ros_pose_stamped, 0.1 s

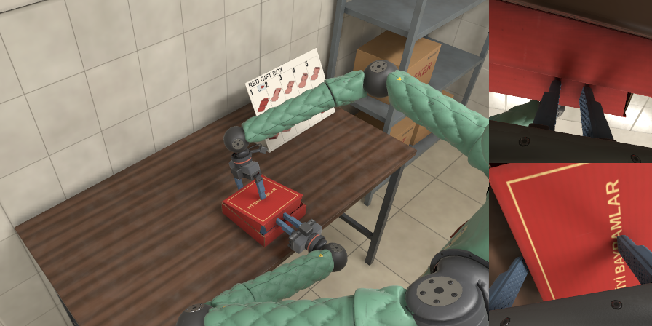R 810 -17 70, -34 2 -94, -94 4 34, 107. L 643 7 75, 100 -4 0, 4 100 0, 24. Base. Camera 62 788 1214, 51 -53 -68, -72 -69 0
right_pose: {position: {x: 0.8101, y: -0.0170, z: 0.0701}, orientation: {x: 0.679, y: -0.713, z: -0.127, w: 0.120}}
right_gripper: {position: 0.1073}
left_pose: {position: {x: 0.6427, y: 0.0075, z: 0.0746}, orientation: {x: 0.016, y: 0.706, z: -0.015, w: 0.708}}
left_gripper: {position: 0.0242}
base: {forward: 0.0000, left: 0.0000, turn_left: 0.000}

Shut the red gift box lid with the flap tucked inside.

right_pose: {position: {x: 0.8089, y: -0.0164, z: 0.0685}, orientation: {x: 0.681, y: -0.714, z: -0.119, w: 0.112}}
right_gripper: {position: 0.1072}
left_pose: {position: {x: 0.6429, y: 0.0073, z: 0.0707}, orientation: {x: 0.016, y: 0.706, z: -0.015, w: 0.708}}
